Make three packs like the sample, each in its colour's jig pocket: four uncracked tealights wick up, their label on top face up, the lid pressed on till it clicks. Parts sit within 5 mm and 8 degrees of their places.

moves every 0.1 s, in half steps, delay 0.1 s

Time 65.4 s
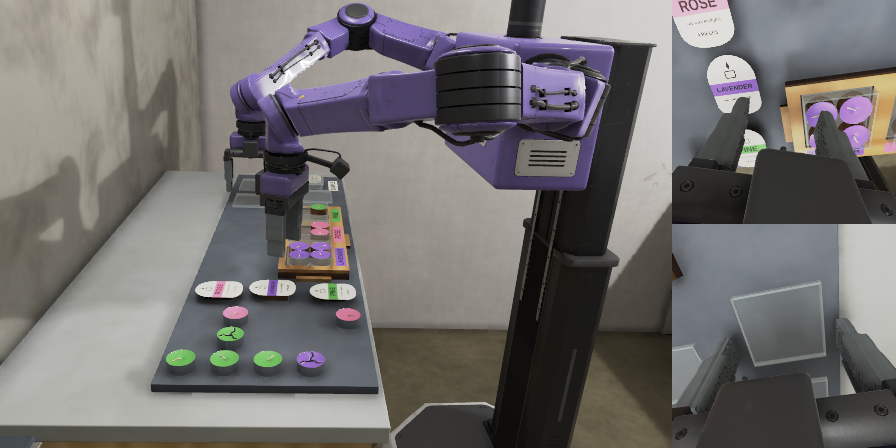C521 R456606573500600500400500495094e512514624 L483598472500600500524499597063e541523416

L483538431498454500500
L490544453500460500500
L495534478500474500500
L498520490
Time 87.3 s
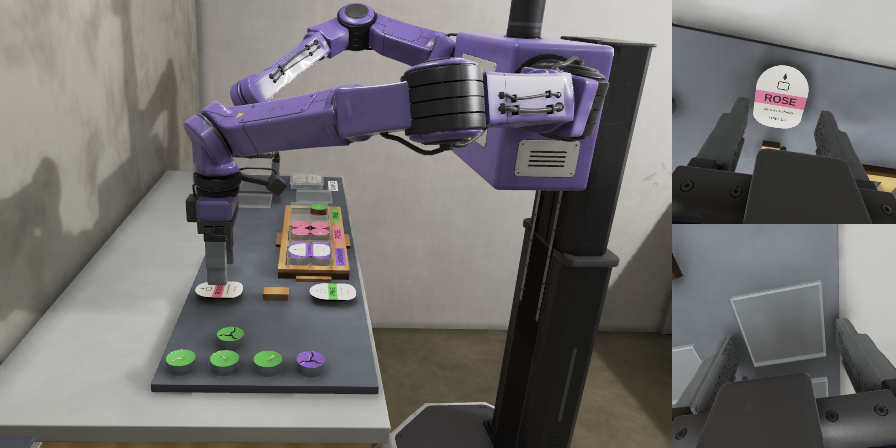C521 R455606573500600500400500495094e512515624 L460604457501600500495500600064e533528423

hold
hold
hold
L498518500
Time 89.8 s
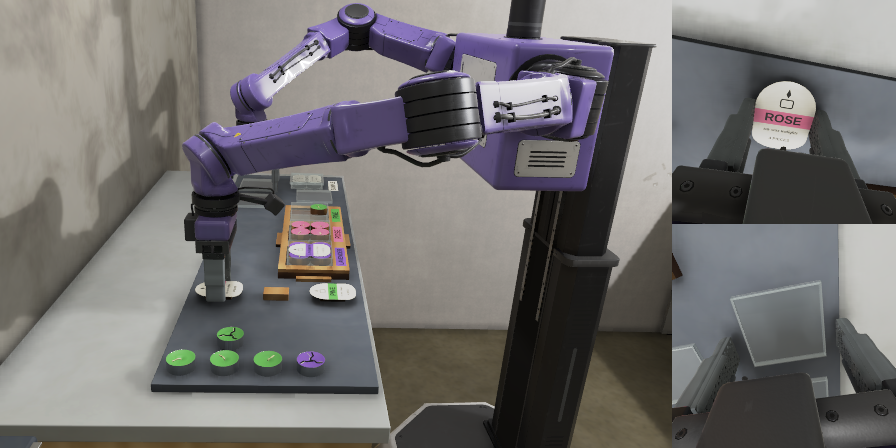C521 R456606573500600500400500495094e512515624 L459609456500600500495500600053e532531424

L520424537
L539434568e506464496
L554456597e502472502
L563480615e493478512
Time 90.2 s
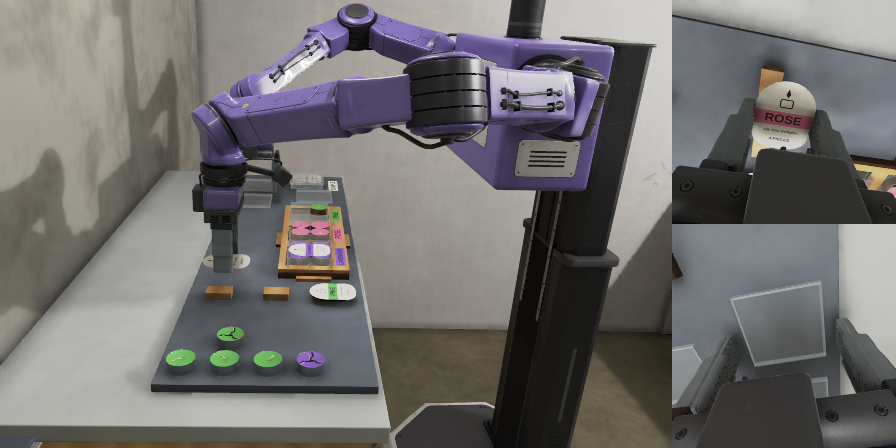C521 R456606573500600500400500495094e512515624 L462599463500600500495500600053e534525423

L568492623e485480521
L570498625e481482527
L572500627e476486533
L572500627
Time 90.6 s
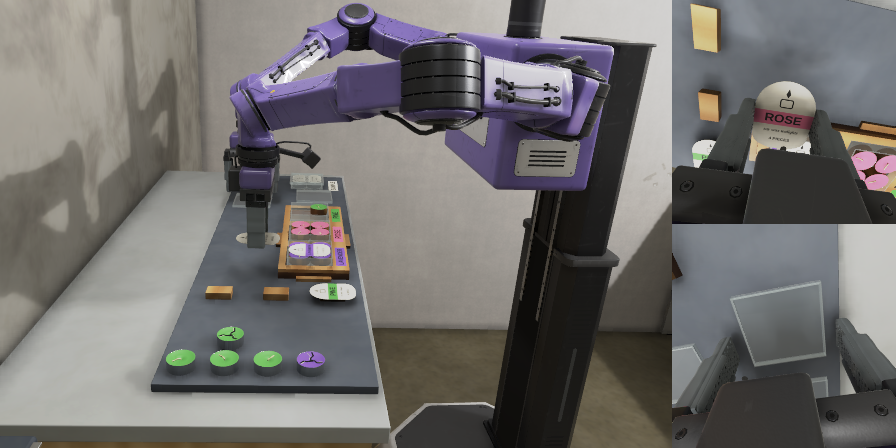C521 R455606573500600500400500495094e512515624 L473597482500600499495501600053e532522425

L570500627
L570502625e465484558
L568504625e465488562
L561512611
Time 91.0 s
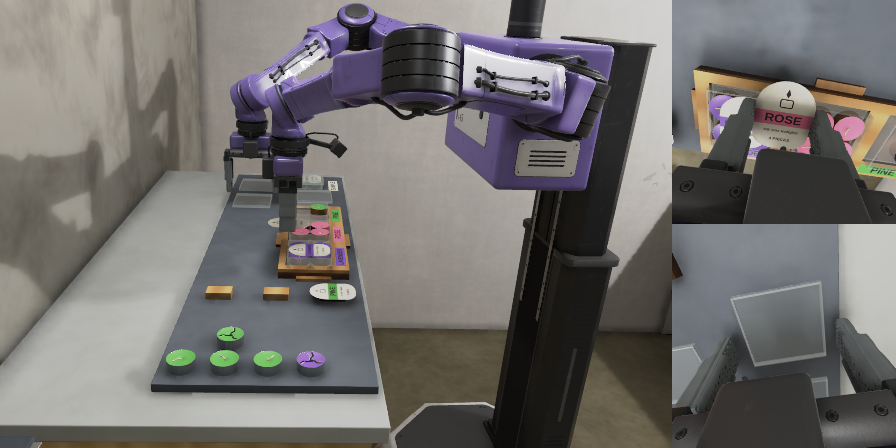C521 R456606573500600500400500495094e512514624 L485598505500600499495501600053e526519435

L548526586
L531530555
L517524529
hold
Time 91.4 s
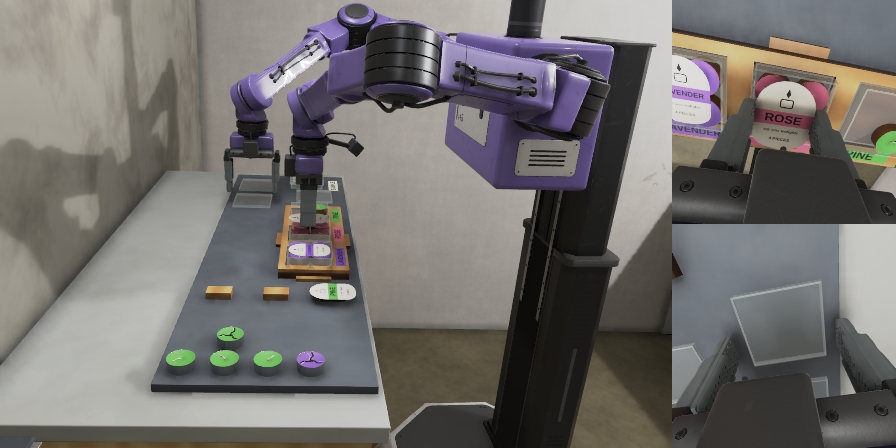C521 R456606573500600500400500495094e512515624 L491601516500600499495501600053e522519442

hold
hold
hold
R500520500 L502502500
R500536500 L502506500
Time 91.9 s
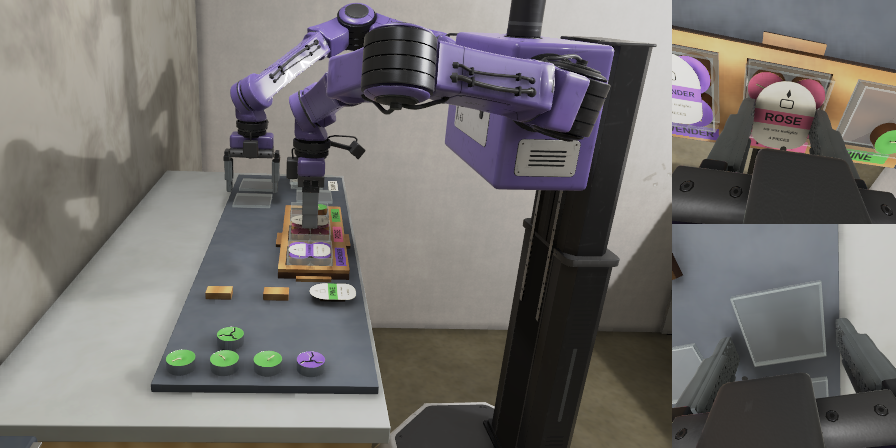C521 R456606573500600500400500495094e512515624 L492602516500600500495500600053e522519443

R500542500 L502510498
R500530500 L500512500
hold
L500506500
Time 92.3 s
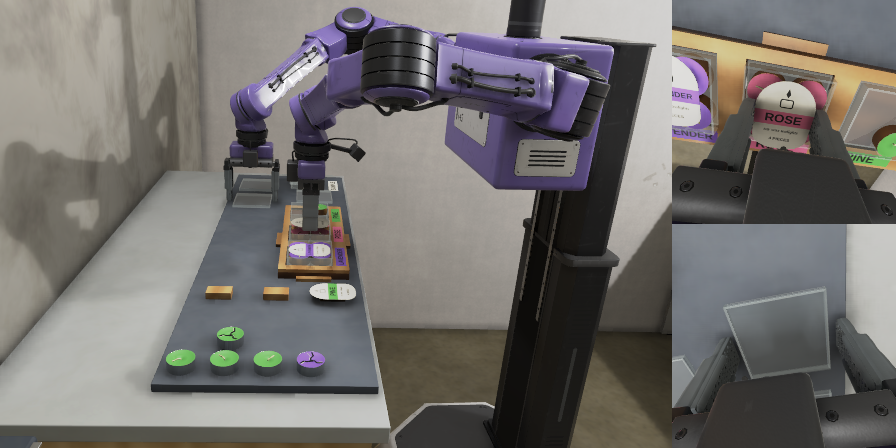C521 R455611573500600500400500495094e511517622 L492603516500600500495500600053e522520443

R502502500
hold
hold
R500500500500500500482 L500500500500498500506
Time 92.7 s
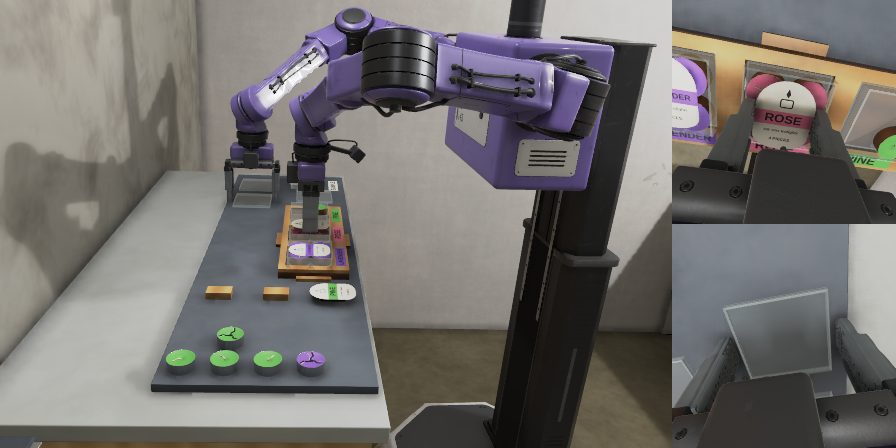C521 R456612573500600500400500495094e511517622 L492604516500600500495500600053e522520443

hold
hold
L500500500500500500500
R500496500 L500496500
R500474500 L500474500e504492494
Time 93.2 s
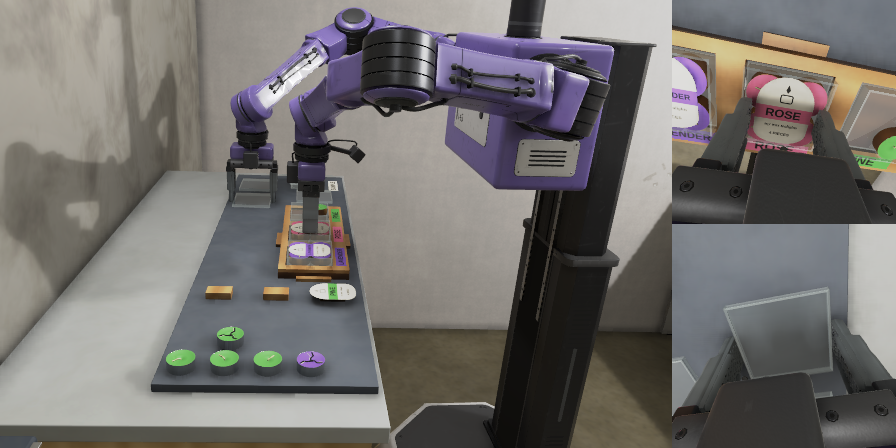C521 R456612573500600500400500495084e511517622 L492604516500600500494500600059e522520443

R502448496 L500454492e511480484
R511424476 L498454458e524480457
R522416451 L496470414e539490428
R538434418 L492488377e554500404
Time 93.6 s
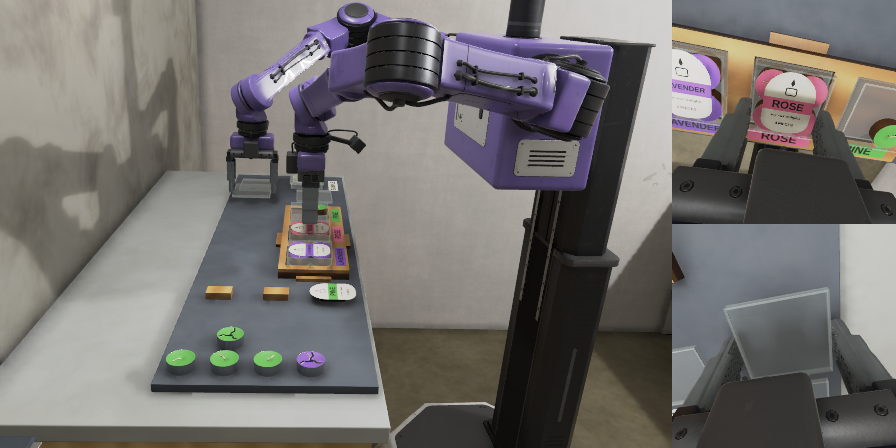C521 R456604572500600499400500495084e512514623 L492598514500600500495500600059e523518441

R549460390 L491498357500500500486e565510397
R556484372e483478433 L489500351e573512399
R558496367e480486423 L489500351e576514407
R562500367e480490415 L491500353e580516416
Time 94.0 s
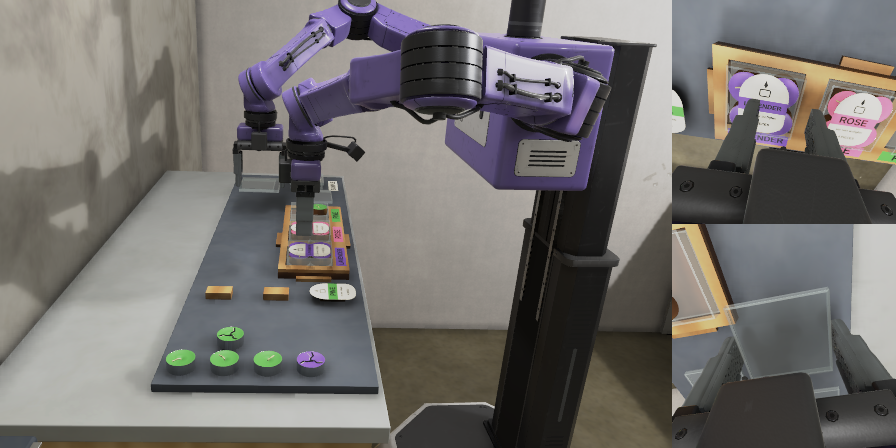C521 R463597555500600500400500495084e512508617 L490597492500600500495500600045e532519426

R562500367e484490409 L491500353e582518424
R562500365e488492403 L491500351e581520432
R560500363e491496399 L489500349e579520442
R560500365e495500398 L489500349e576520449
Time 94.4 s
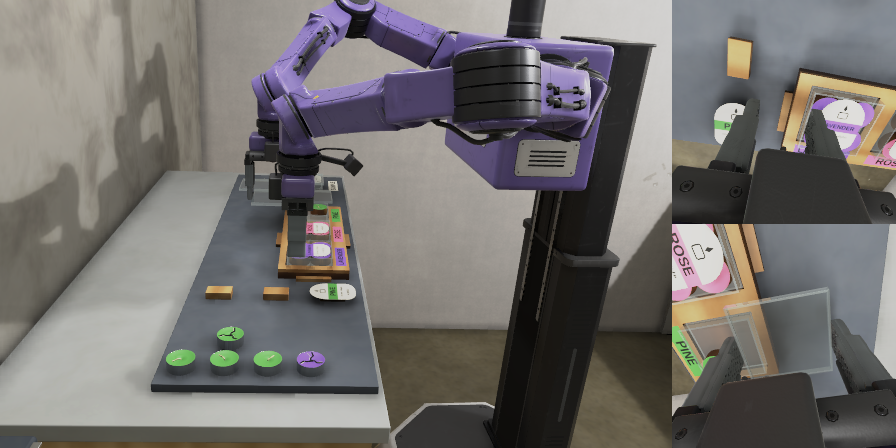C521 R473597534500600500400500495084e509506603 L488597469500600500495499600045e545522413

R562500365e501504394 L491500351e570518455
R562500367e507508392 L491500351e564518463
R562500365e513512390 L491500351e557516471
R560502367e517518391 L491500351e551516478
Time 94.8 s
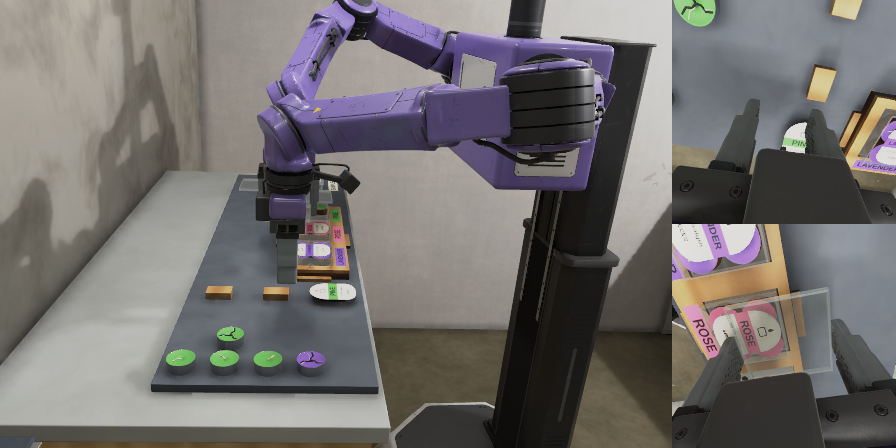C521 R483597512500600500400500495084e508506586 L487597445500600501495499600045e557525405

R558506371e521524393 L491500351
R547520396 L489506355
R536530424 L490514363
R520530457 L493532394
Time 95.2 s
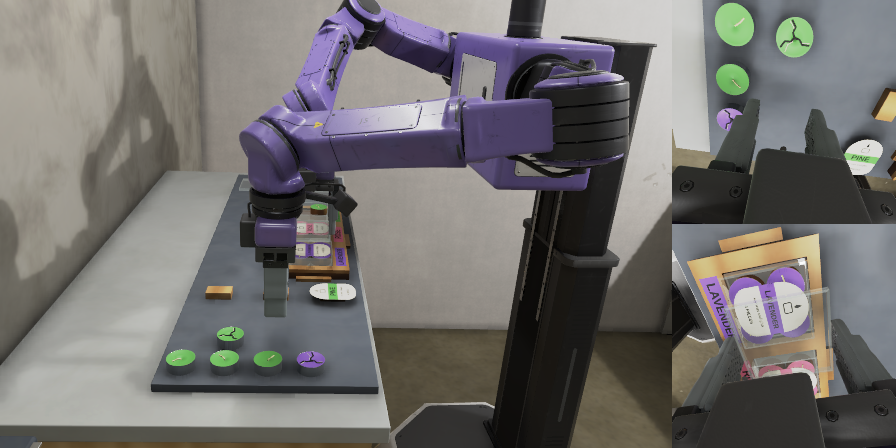C521 R492599493500600501400500495084e511510569 L485598422500600501495499600045e565527402

L495544428
L496538464
L499524484
hold
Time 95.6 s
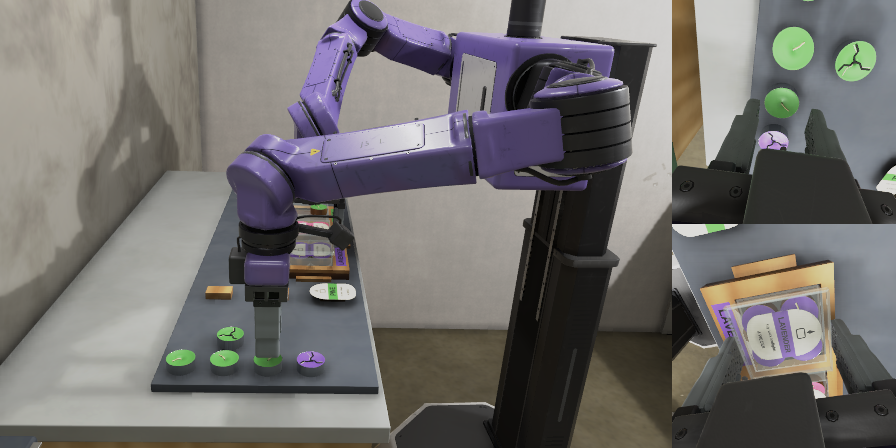C521 R493602489500600500400500495084e513513563 L484604410500600500495500600045e566528402

hold
hold
hold
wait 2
R498500502 L500498502
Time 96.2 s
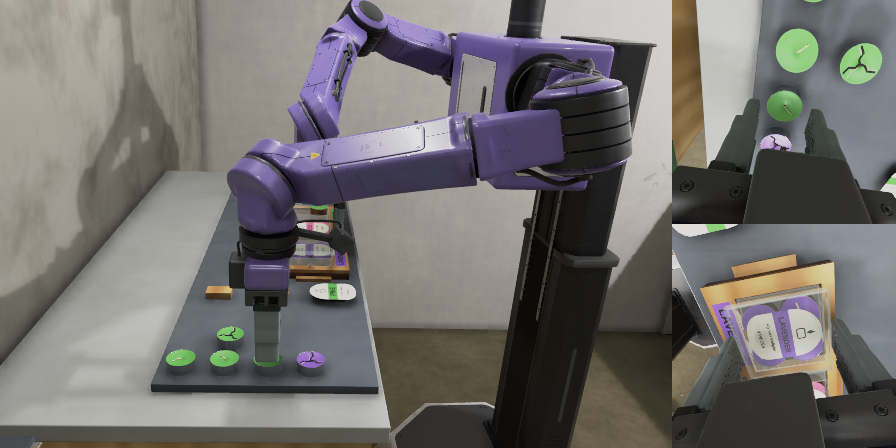C521 R493602489500600500400500495084e513513563 L484604409500600500495500600045e565529402

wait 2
L500500502
hold
L500500502
hold
R502502500
R502506502
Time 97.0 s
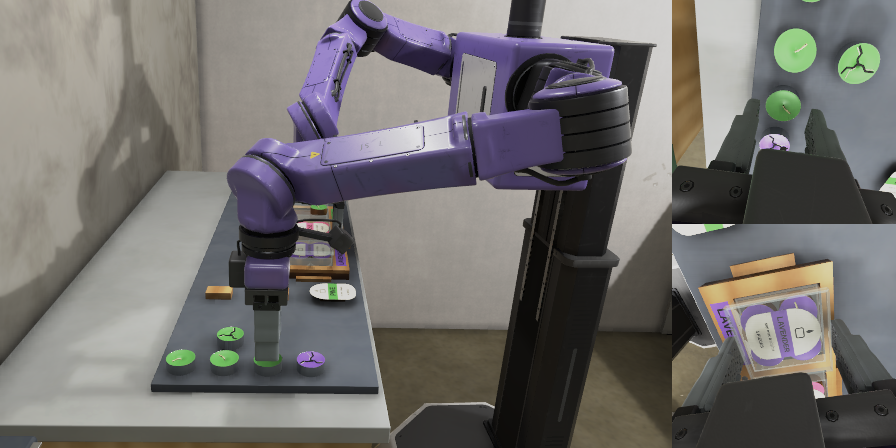C521 R493602489500600500400500495084e513513564 L484604410500600500495500600045e565529402

R504510502
R502514502
R502514500
R500516500
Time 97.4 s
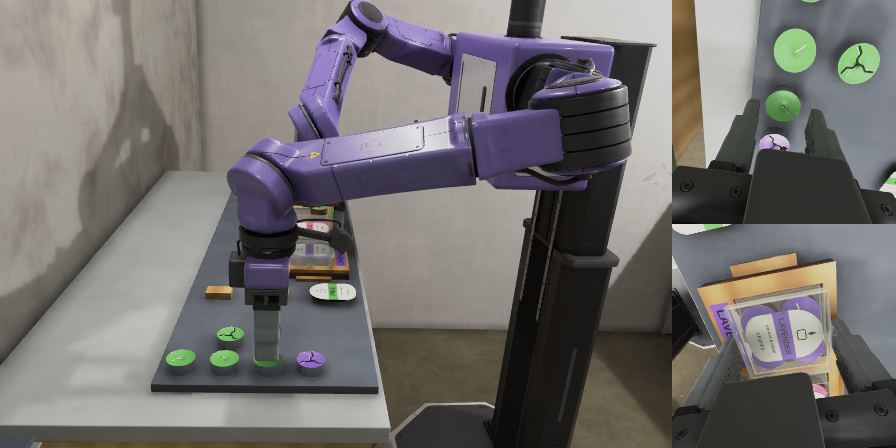C521 R493604490500600500400500495084e512513563 L484604410500600500495500600045e565529402

R500516500
R500516500
R500516500
R500520500
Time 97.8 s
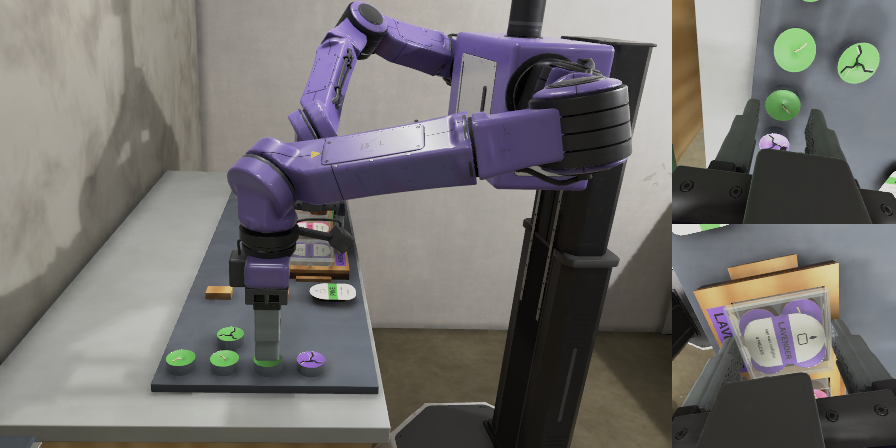C521 R493605489500600500400500495084e512514563 L484604410500600500495500600045e565529402

R500524502
R500526502
hold
R498502500
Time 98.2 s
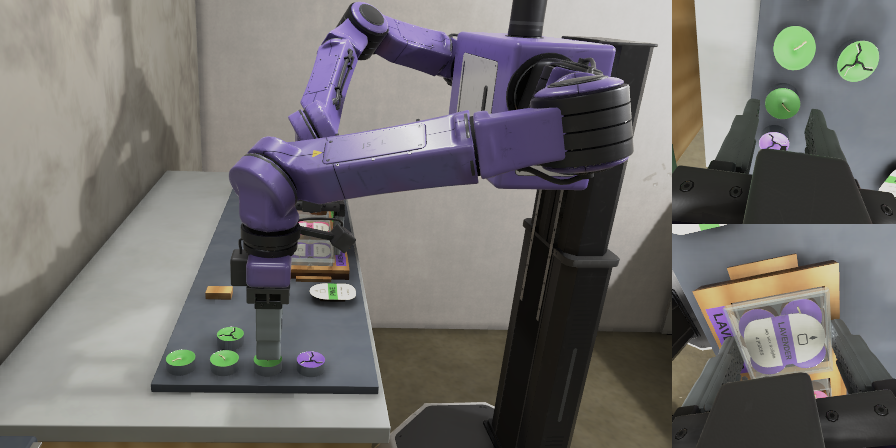C521 R493606490500600500400500495084e512515563 L485604410500600500495500600045e565529402

hold
hold
hold
hold
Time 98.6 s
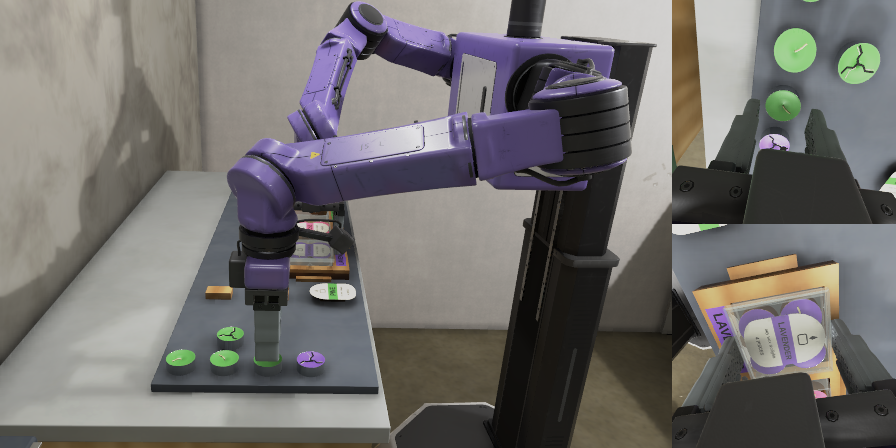C521 R493606489500600500400500495084e512514563 L484604410500600500495500600045e565529402

hold
R500502502 L498518498
L496534498
L498538498
L498528500
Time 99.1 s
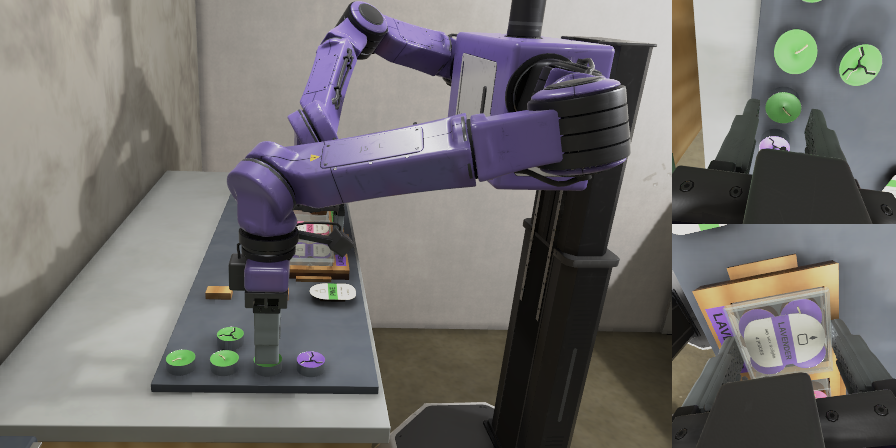C521 R493606489500600500400500495084e512514563 L484606409500600500494500600045e565529402

hold
hold
hold
R502502500500500500510 L500500500500500500487
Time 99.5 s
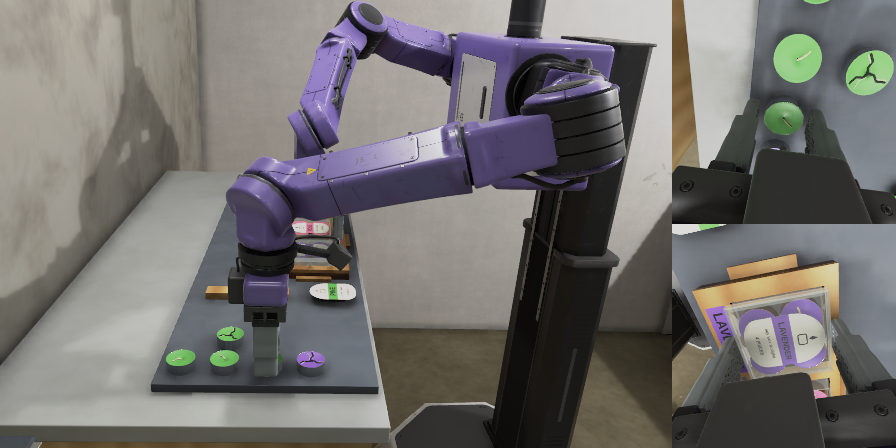C521 R493606490500600500400500495084e512514563 L484610409500600500494500600045e564530402

hold
hold
R500500500
R500496500 L500496500
R500476500 L500474500
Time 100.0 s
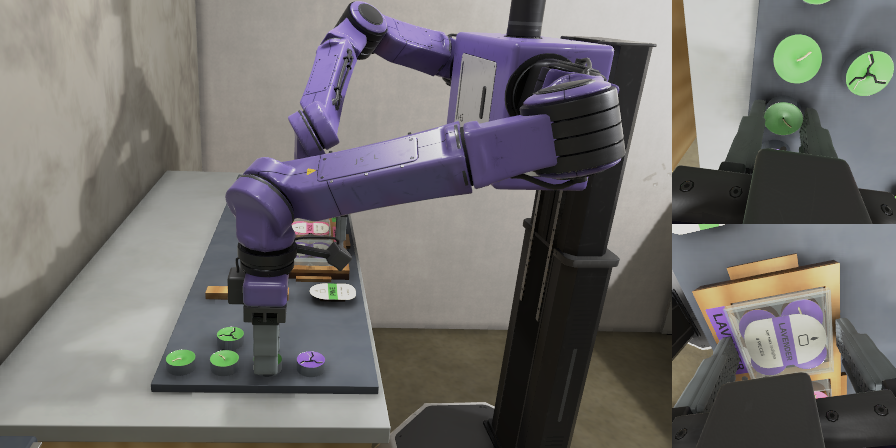C521 R493606490500600500400500495094e512514563 L484610409500600500494500600035e564530402

R498454508 L500450506
R486448541 L503432532
R474458581e485458575 L507430564
R461474616e477464601 L509448603
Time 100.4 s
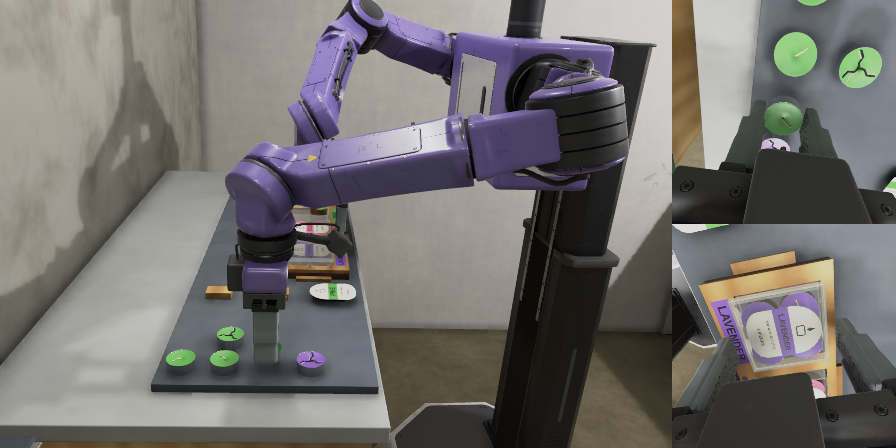C521 R493601491500600500400500495094e513511565 L484604410500600500494500600035e565528402

R454488636e479472615 L508470627
R451496644e485478619 L509488643
R451500646e491484620 L511496645
R453500646e499486618 L513500647
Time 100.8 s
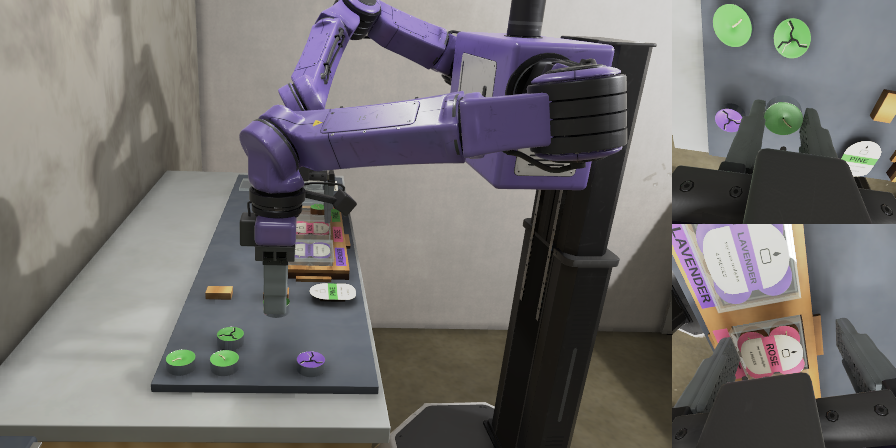C521 R486598510500600499400499495094e509505582 L485597428500600500494500600035e564525403

R453502646e505492616 L513500649
R451500648e511496615 L513500649
R451502648e515504611 L513500649e432484539
R451502648e521508609 L513500649e428484547
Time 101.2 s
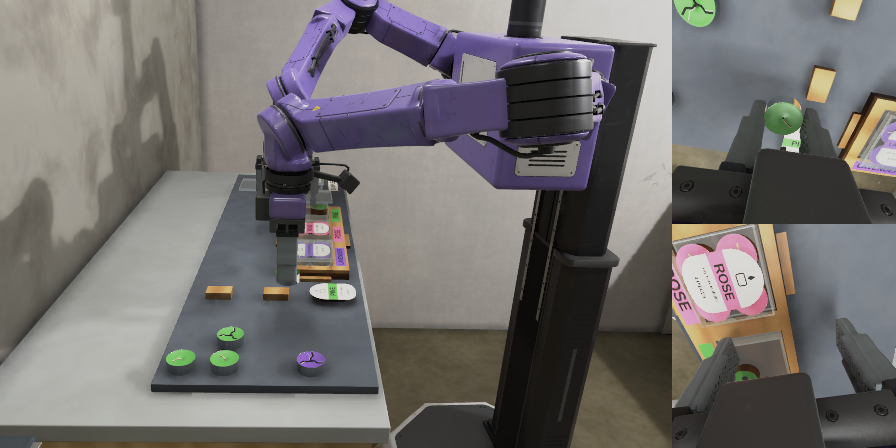C521 R479597533500600499400499495094e510503601 L487597451500600499494501600035e555523407

R453500646e525512603 L513500649e421484554
R451500646502502500500e530514597 L513500649e419482564
R451500644e532516592 L513500649e421482574
R451502646e534520586 L513500649e420482582
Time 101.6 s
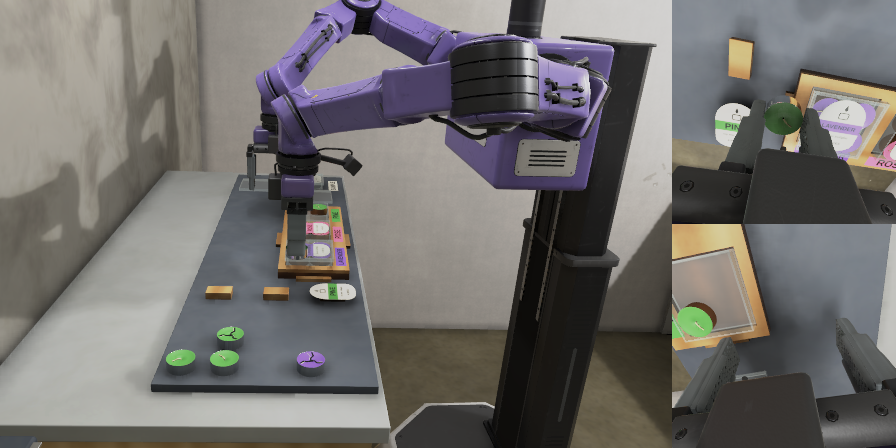C521 R471597556500600499400500495094e513505618 L489597474500600499494501600035e543520415

R451500646e534522580 L511500647e424484591
R453500646e535524572 L511500647e427488599
R453502644e533526564 L513500647e433490605
R453510642e530530553 L513500649e437494611
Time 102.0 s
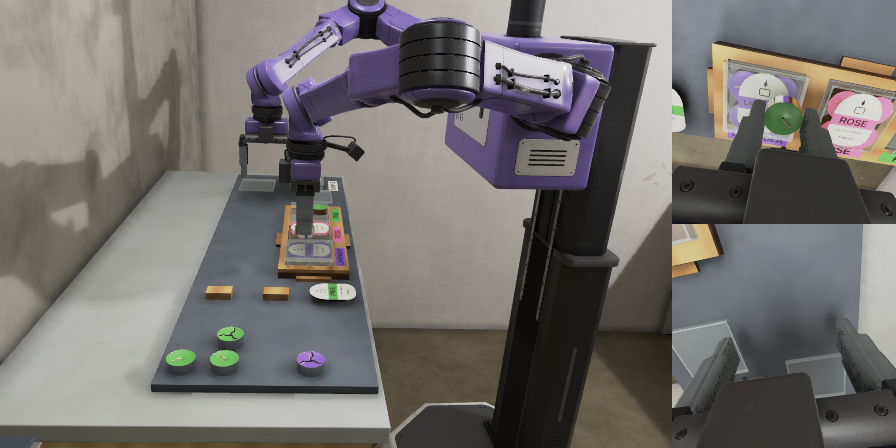C521 R462598582500600500400500495094e520509634 L491598501500600499494501600035e528517433

R456520632e522532543 L511498649e445496616
R467540603 L511500647e452500620
R479552567 L512502641e463504616
R490544534 L511510619e471512605
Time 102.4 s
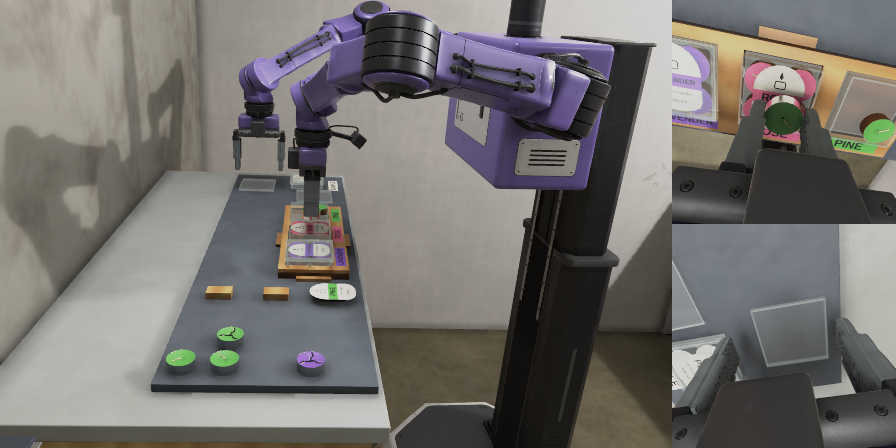C521 R456600600500600500400500495094e523513639 L492597521500600499494501600035e521516447

R495526514 L508516592
L503514556
R500502500500502500500 L501508528
hold
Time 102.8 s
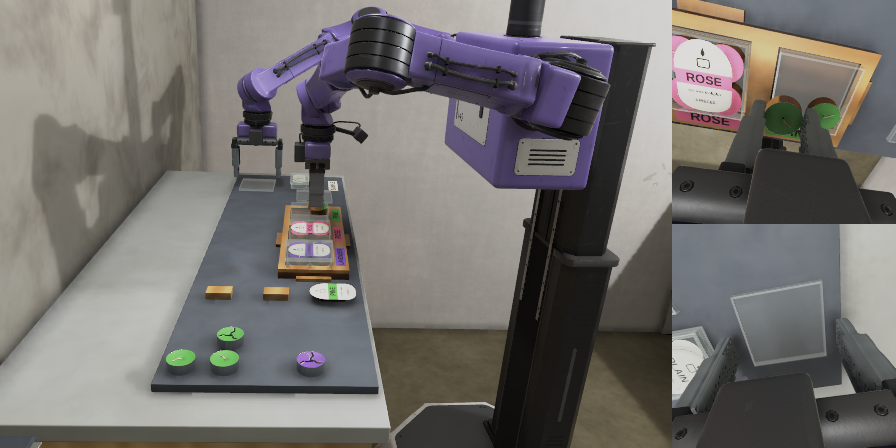C521 R454606604500600500400500495094e522516640 L494600538500600499494501600035e517518463

hold
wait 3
R500500498 L500500498
R502498496
hold
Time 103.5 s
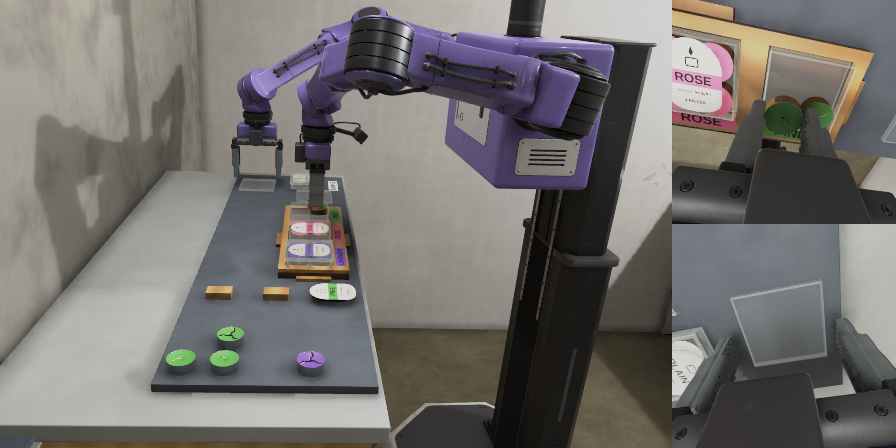C521 R454606604500600500400500496094e522516640 L494600539500600500494500600035e517518463

L500500498
R500500500
hold
hold
L504506500
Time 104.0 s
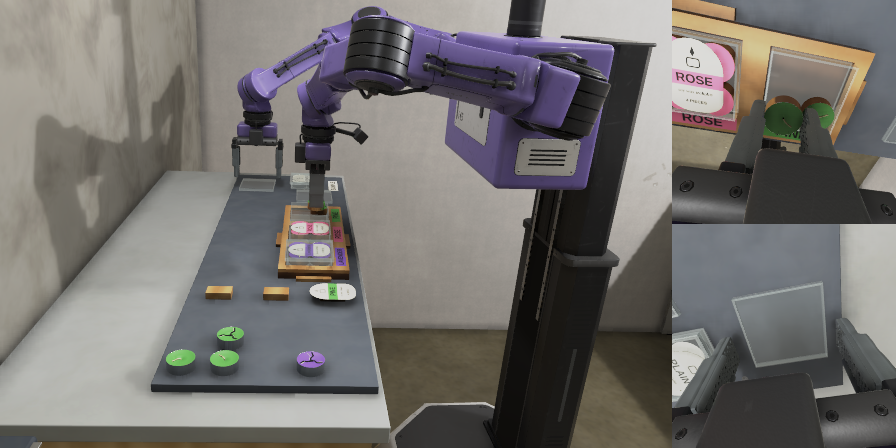C521 R454606604500600500400500496094e522516640 L494600539500600500494500600035e517518463

L506512500
L506520502
L504524500
L506520500
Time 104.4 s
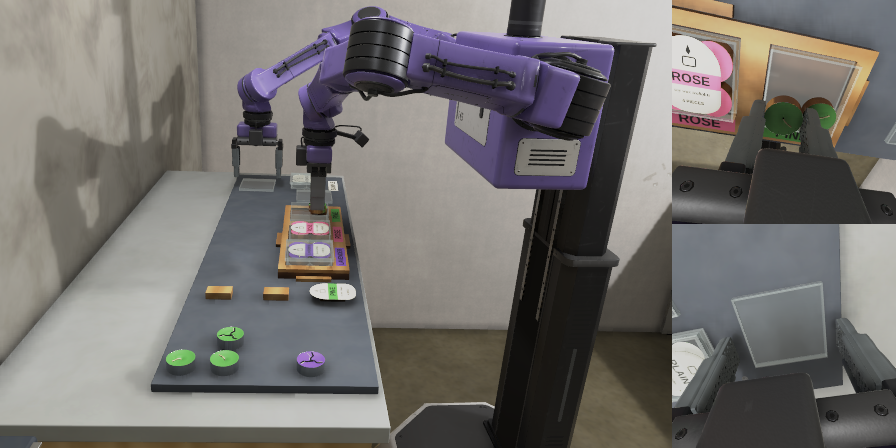C521 R454606604500600500400500496094e522516639 L494602539500600500494500600035e517518463

L508512500
L508506500
L506502500500500500507
hold
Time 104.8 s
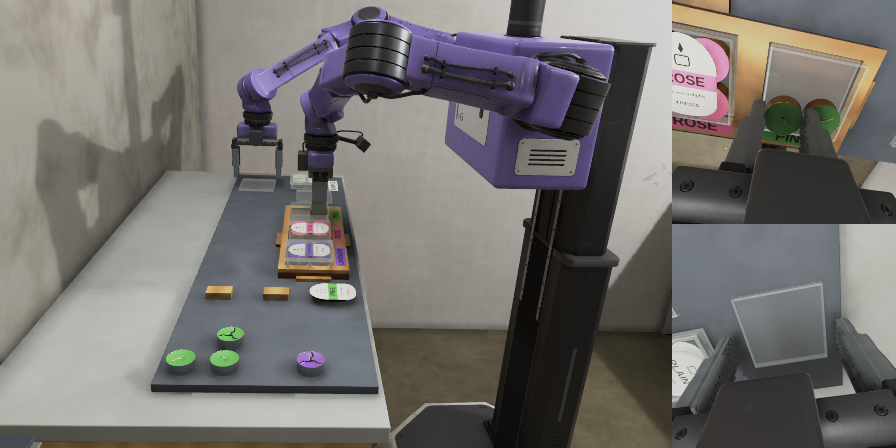C521 R454606604500600500400500496094e522516639 L495604539500600500494500600035e517519463

hold
hold
L500494500
L500474500e502492494
L498454492e507478482
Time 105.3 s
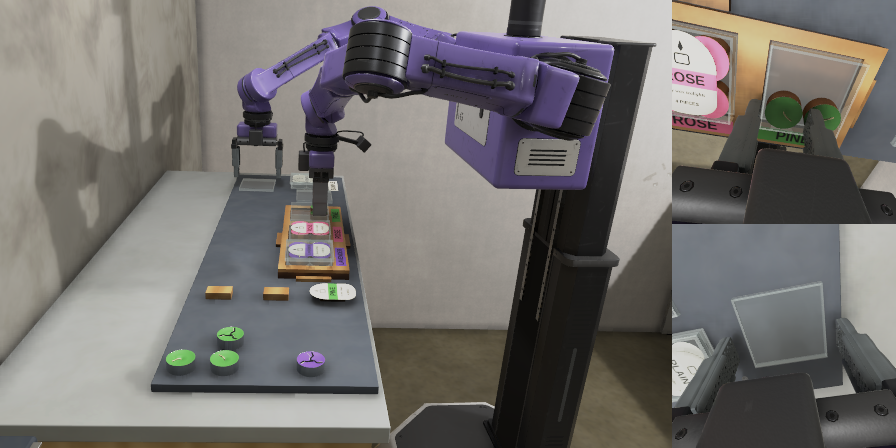C521 R454606604500600500400500496094e522516639 L496604539500600500494500600042e517519463

L492456458e512478453
L484470415e518486421
L478488379e527492393
L474496359500498500504e535500381
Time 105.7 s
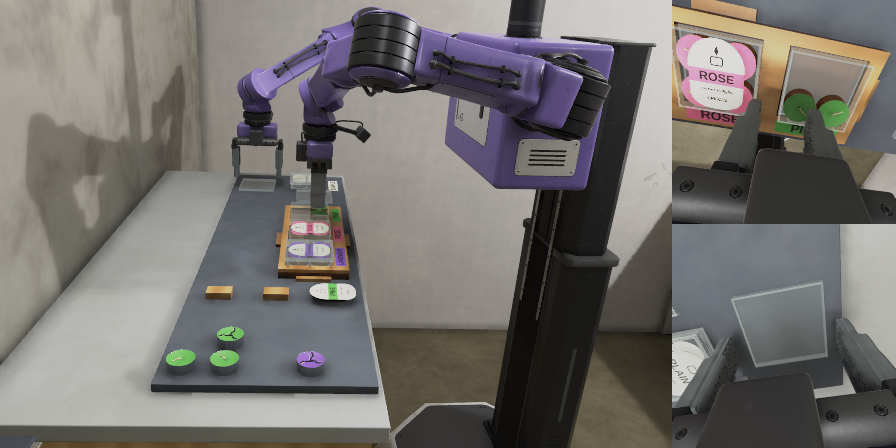C521 R455606604500600500400500496094e522516640 L494598532500600500494500600042e518516458

L473500353e543504382
L473500351e549508388
L473500353e555510394
L473500351e561510401
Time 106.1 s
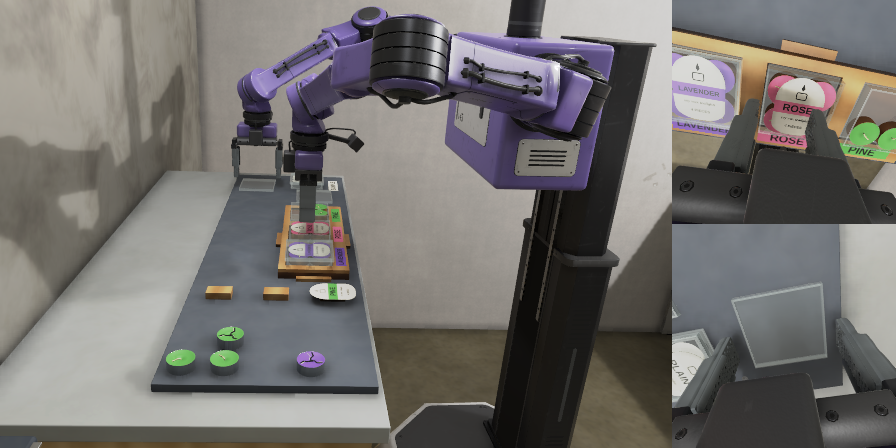C521 R454606604500600500400500496094e522516640 L490597509499600501494499600046e524517439

L473500351e564514407
L473500349e568516413
L473500351e566518425
L473500351e565518433
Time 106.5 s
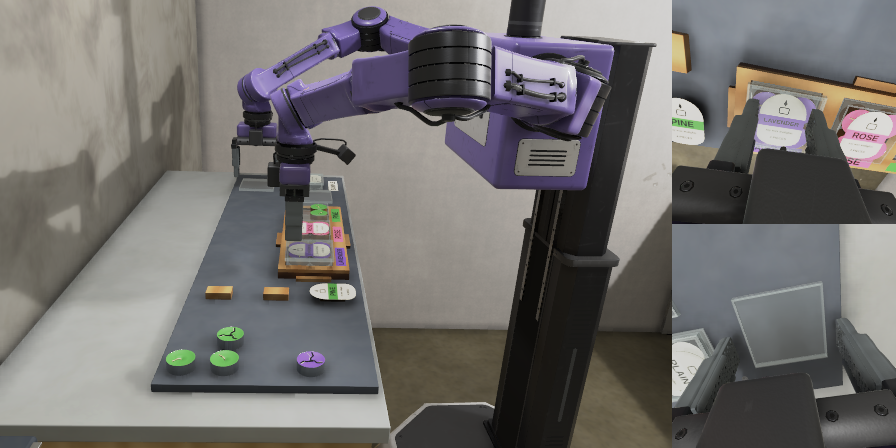C521 R454606604500600500400500496094e522516640 L485597485499600501494499600046e534519423

L471500353e563514443
L471500351e558518451
L471500351e554516458
L473500351e550516464
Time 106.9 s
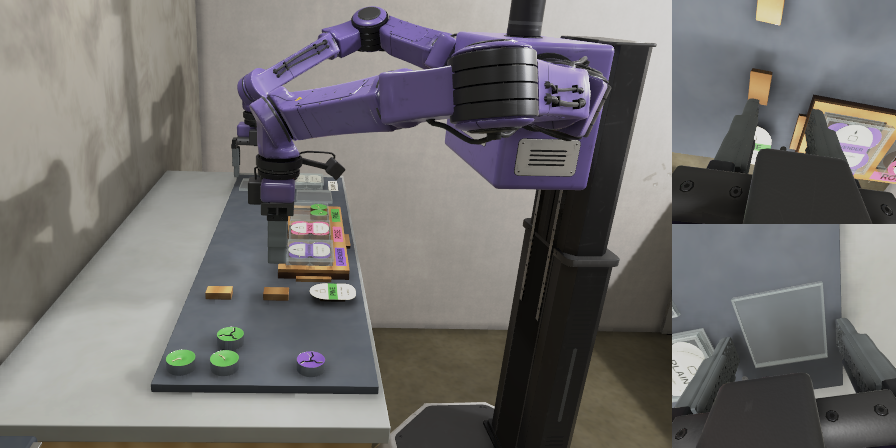C521 R454606604500600500400500496094e522516640 L481597462500600500494499600046e545521413

L473500351e541514472
L473500353e533518477
L473500353
L473500353
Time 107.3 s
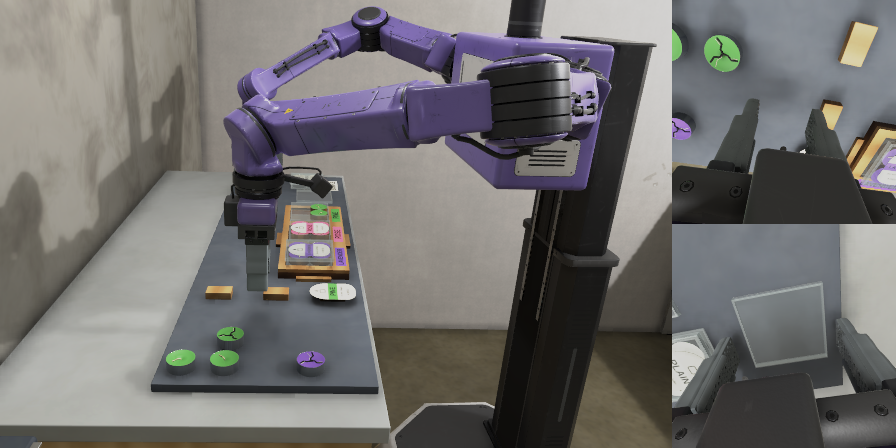C521 R454606604500600500400500496094e522516640 L476597438500600501494499600046e552524408

L473506355
L474514363
L481532391
L487546425
